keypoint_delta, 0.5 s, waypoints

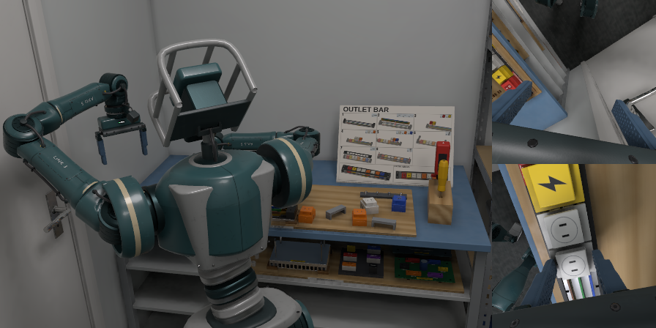R -137 773 1600, 0 100 0, 23 0 97, 50. L -383 521 1401, 0 100 0, -87 0 -49, 110. Base. Camera 836, -2 38 93, 100 6 0

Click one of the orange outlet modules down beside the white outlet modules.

R511484497499499493502499504 L500499500 B500500500
